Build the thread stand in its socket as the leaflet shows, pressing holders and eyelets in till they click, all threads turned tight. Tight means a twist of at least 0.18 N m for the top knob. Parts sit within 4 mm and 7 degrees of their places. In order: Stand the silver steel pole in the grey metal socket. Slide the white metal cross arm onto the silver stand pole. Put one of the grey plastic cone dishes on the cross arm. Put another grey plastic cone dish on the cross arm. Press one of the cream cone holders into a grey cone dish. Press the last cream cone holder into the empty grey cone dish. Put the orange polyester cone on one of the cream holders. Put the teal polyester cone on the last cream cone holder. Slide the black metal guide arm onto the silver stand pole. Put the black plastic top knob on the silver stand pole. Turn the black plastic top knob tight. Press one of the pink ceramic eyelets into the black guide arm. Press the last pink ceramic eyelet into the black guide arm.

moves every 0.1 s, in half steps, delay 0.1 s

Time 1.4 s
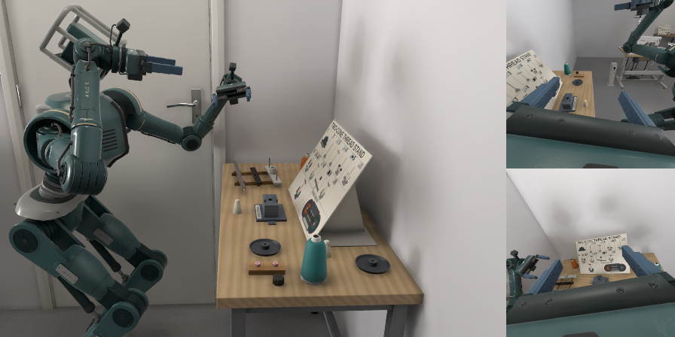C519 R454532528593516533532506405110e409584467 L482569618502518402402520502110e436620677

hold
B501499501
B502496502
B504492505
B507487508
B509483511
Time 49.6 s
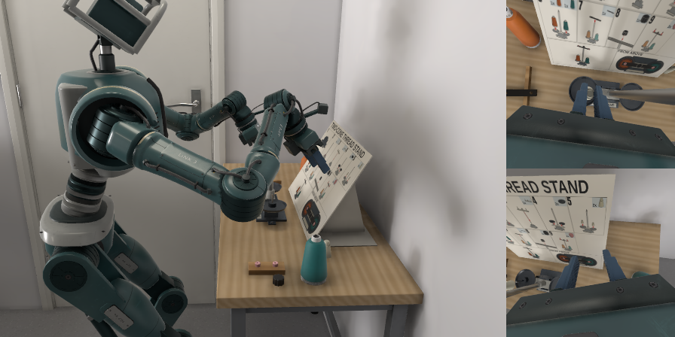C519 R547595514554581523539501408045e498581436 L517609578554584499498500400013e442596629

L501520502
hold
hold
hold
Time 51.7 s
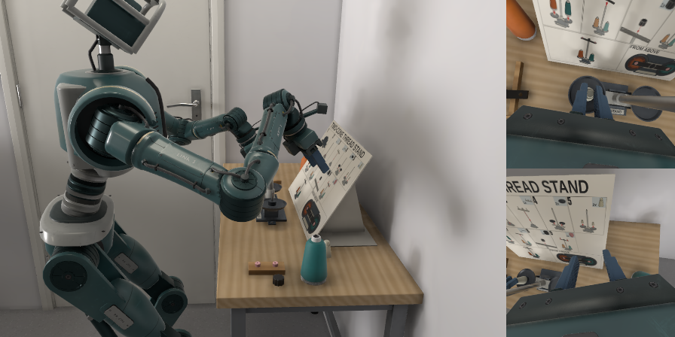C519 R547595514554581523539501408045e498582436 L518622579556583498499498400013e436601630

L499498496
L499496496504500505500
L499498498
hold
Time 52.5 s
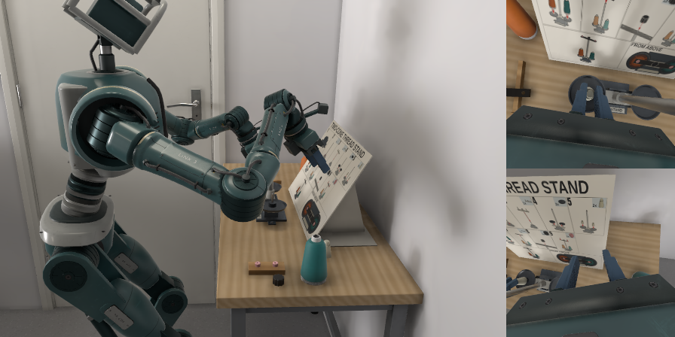C519 R547596514554581523539501408039e498582436 L518622579553585500499500400019e438600629

R507562474 L497480503
R509578467500504500500 L509476524500494497500
R508588462 L526476546499486493500
R508592460499504498500 L539486562498480491500
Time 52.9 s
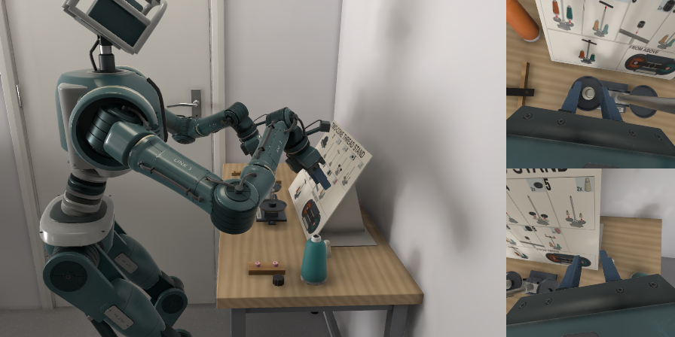C519 R548608509554581523538501407035e493586430 L518618581553585501501500400034e439599630

R509592458 L543496563501480492500
R509584464500502500500 L535500551502484493500
R508570470500502500500 L523500533500490494500
R505550478 L510498515
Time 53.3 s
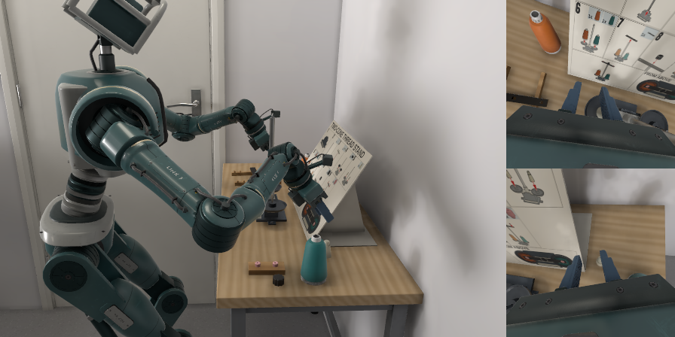C519 R550627501555581521536500407035e486592423 L526616593557582508514500401034e438597631

R503532485500502500500 L502500506
hold
R500504497
hold
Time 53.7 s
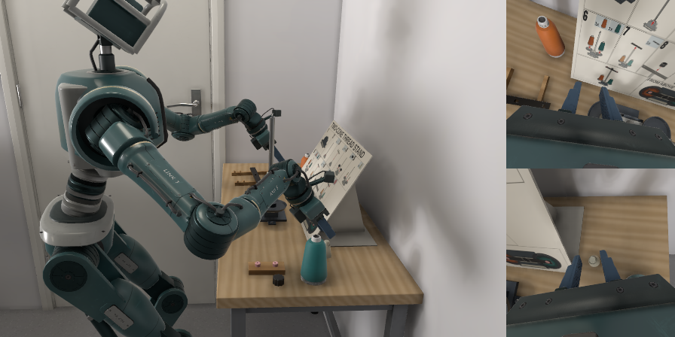C519 R551634497555581521535500406035e483593421 L527616595558581509516500401034e437597632

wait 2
R501506502
R503514503
R505524503
R507530502502500499500
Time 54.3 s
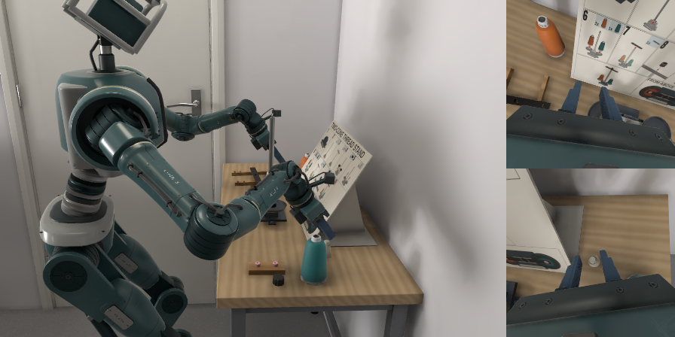C519 R551635498555581521535500406035e483594421 L527616595558581509516500401034e437597632

R504526502
R503518503
R501508502
hold
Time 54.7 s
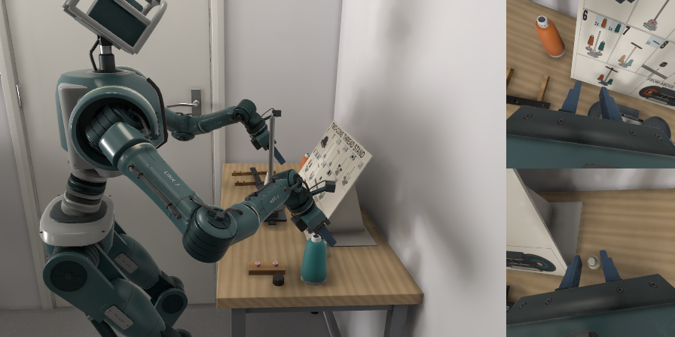C519 R552641498555581521535501406035e483596422 L527616595558581509516500401034e437597632

hold
hold
R500500500500500500466
hold
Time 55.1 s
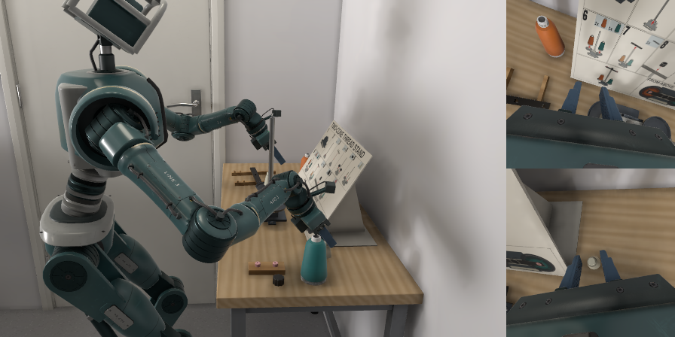C519 R552641498555581521535501406033e483596422 L527616595558581509516500401034e437597632

hold
hold
hold
hold
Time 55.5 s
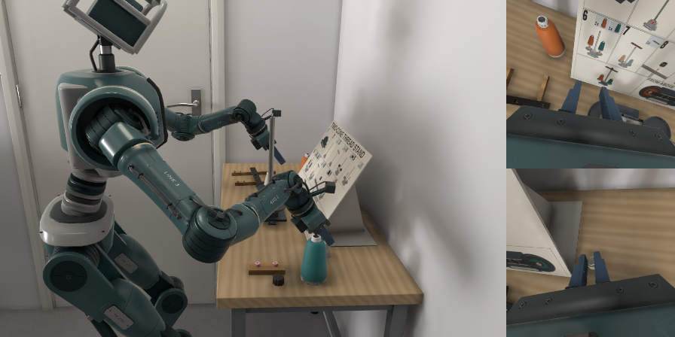C519 R552641498555581521535501406014e483596422 L527616595558581509516500401034e437597632

R500498500
R500490500
R498476501
R481462505503498500500
R458450512503496500500
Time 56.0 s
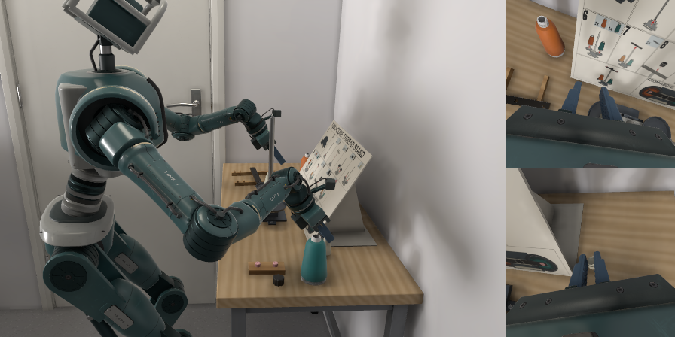C519 R552638498555581521535501406014e483595422 L527616595558581509516500401034e437597632

R434446521506492500500
R422448529507490499500
R418452540507488499500
R423452551506486500500e506506510
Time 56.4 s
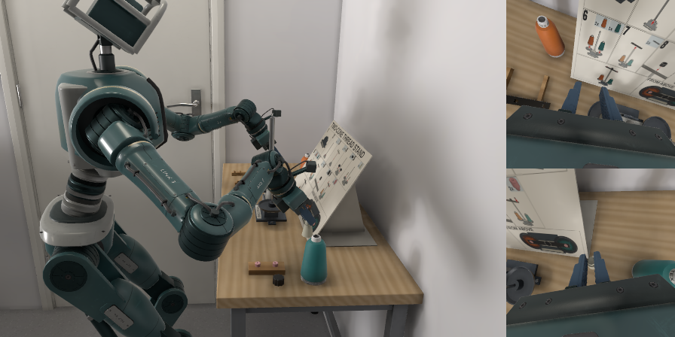C519 R538627503554579528540505409014e482592418 L527616595558581509516500401034e437597632

R432452565503484500500
R442456577500482500500
R455460587499482498500
R465464592497482500500
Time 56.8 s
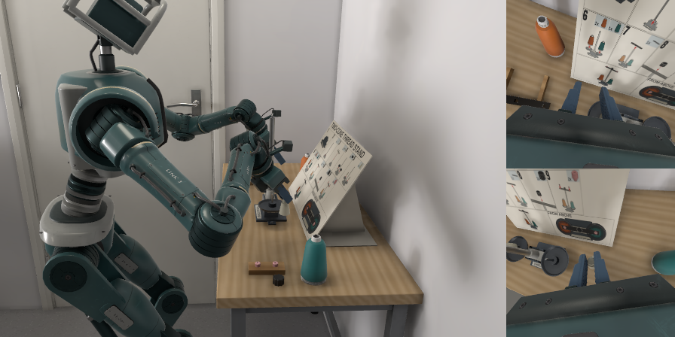C519 R524617517550579535551506414014e485594424 L527616595558581509516500401034e437597632

R476466596494482500500
R484470597494482500500
R488484588494486500500
R491498570494488500500
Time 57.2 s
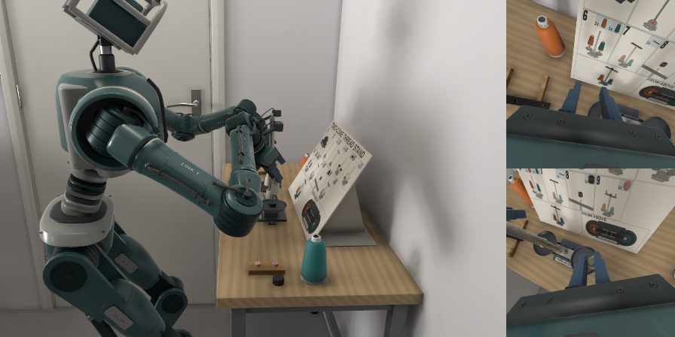C519 R519610537546580539561503421014e495593443 L527616595558581509516500401034e438597632

R497512539e505508540
R499520514
R500516500
R502504499500500500500
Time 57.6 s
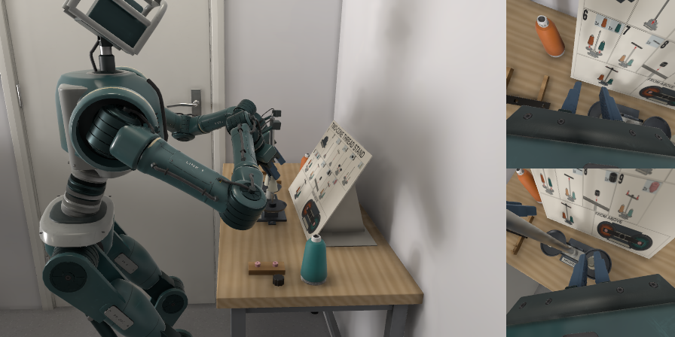C519 R518613544545580539564501424014e497594452 L527616595558581509516500401034e438598632

hold
R500500500
hold
R499502498
R499506498
R499512498
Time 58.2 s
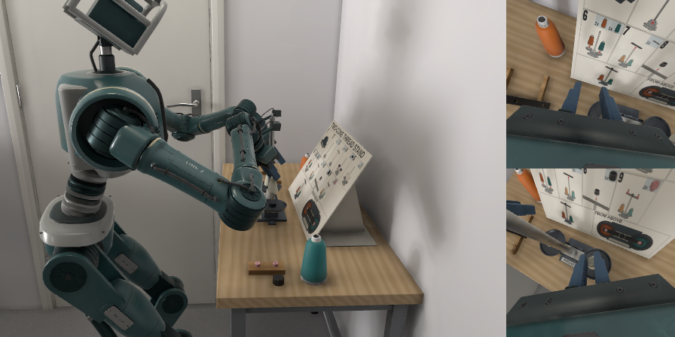C519 R518613544545581539564501424014e497595452 L527616595558581509516500401034e438597632

R500516500
R500524500
R502528499
R500532497503500500500
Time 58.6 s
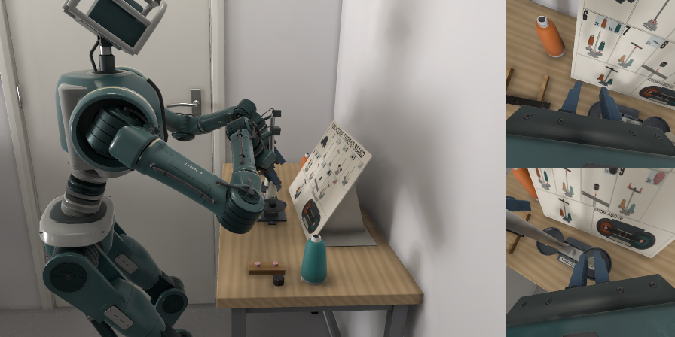C519 R517617544545581539564501424014e496596451 L527616595558581509516500401034e438597632

R499532496503500500500
R499540498503500500500
R500542500
R500550500
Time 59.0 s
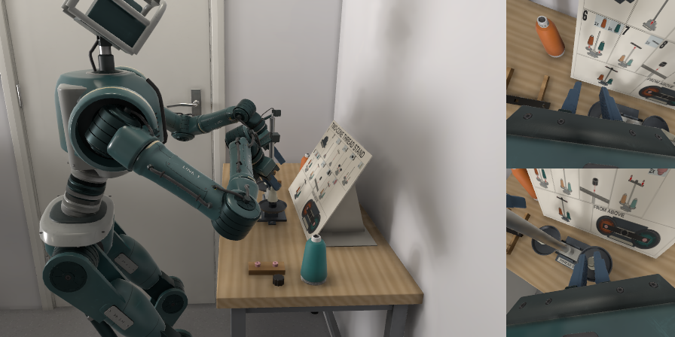C519 R518621543547578542564503424014e494598448 L527616595559581509516500401034e438597632

R500552500
R497542500
R497540500
R498530501492500509500
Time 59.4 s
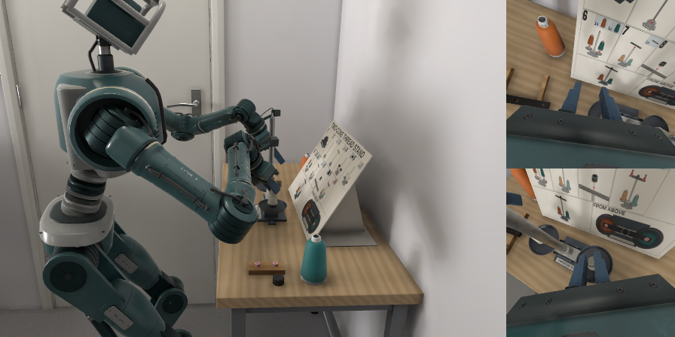C519 R518623543548577543564502423014e493600447 L527616595559580509516500401034e437597632

R498520501491500508500
R498508501490500506500
R498498501
R498498501
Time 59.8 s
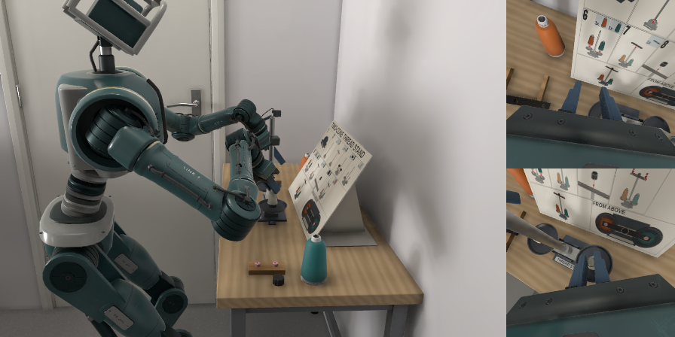C519 R518623544546580539564501423014e494599449 L527616595558581509516500401034e438598632

R498498501
hold
hold
R500498500500500500521 L505498512503492500540
R500494500 L506494529504486499540
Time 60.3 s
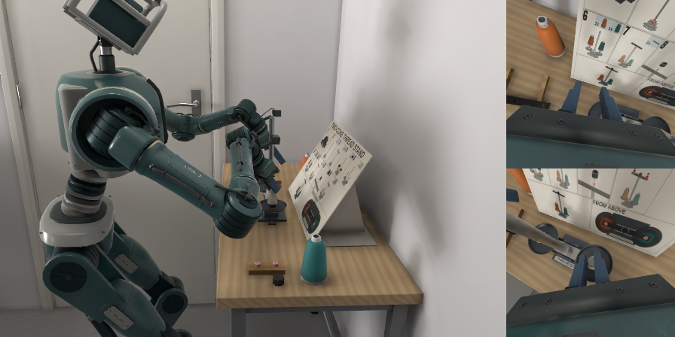C519 R517623544545581538564500423014e494598450 L527616595558581509516500401034e438597632

R497486497 L500490552502484496539
R495476491 L496488576500486494500
R502474462498506501500 L514494588500490494500
R512480430500512503500e489492449 L540502589499494496500
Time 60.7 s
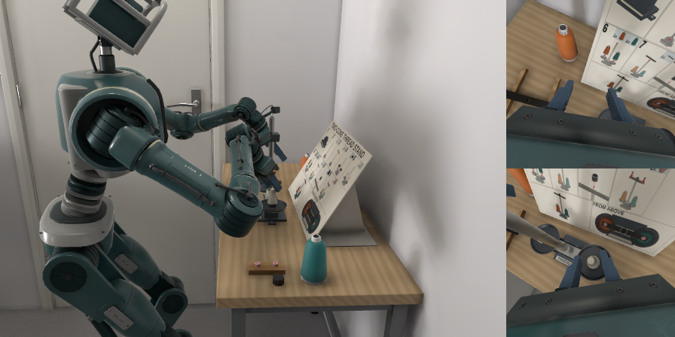C519 R517620543545581538564500423035e495597450 L527614605559579516526501403066e435596634

R519492411498518504500 L567506580499494496500
R520500412498518504500 L580506571500494497500
R519502432498514504500 L583508561500494497500
R514500457498508501500 L576508551502494496500
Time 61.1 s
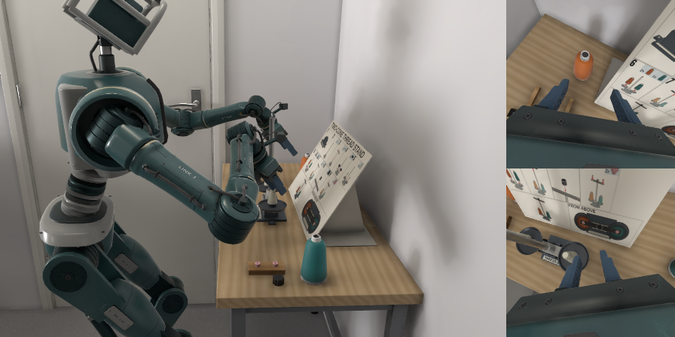C519 R520618527547582532555501417035e492595437 L539615623560578519530499405078e437593635

R505500481498504501500 L555506535
R500500494 L535502520502498499500
L518502509
L507500502
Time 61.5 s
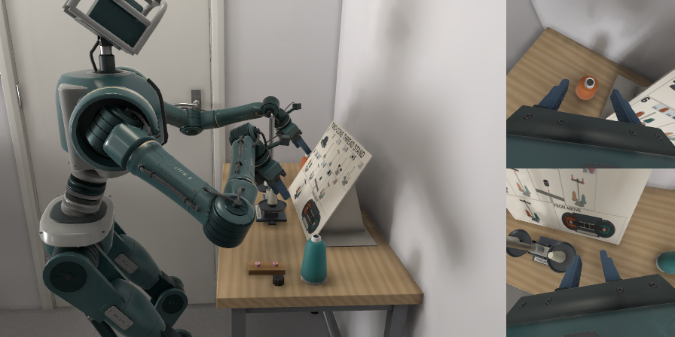C519 R522618521547583530552501415035e491594433 L551616631561577521533499406078e445591630

hold
hold
L501512502
L505526503
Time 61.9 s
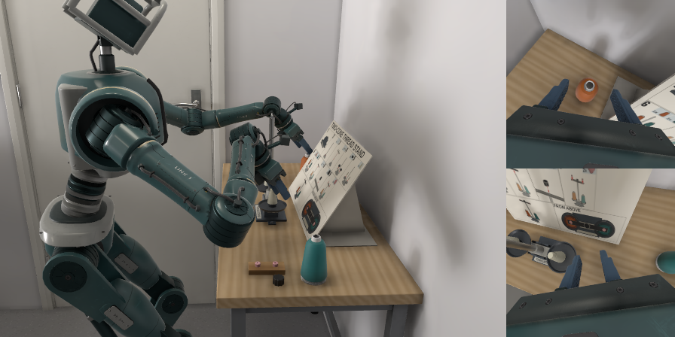C519 R522618521547583529552501415035e491594433 L552616631561577521533499406078e446591630

L510542502
L513550503
L512552505
L511546504
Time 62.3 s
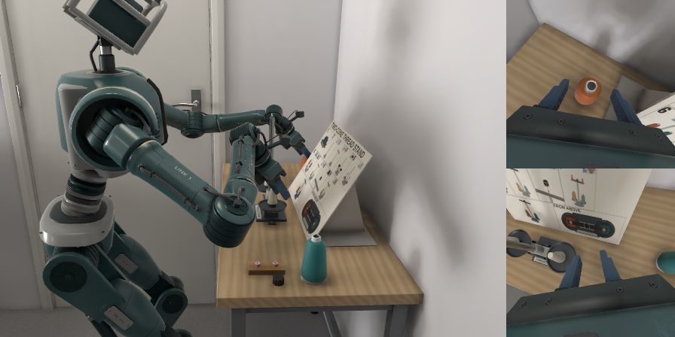C519 R522618521547583529552501415035e491594433 L554625632561577521533499406078e446593628

L508536504
L507526502
L503514500
hold
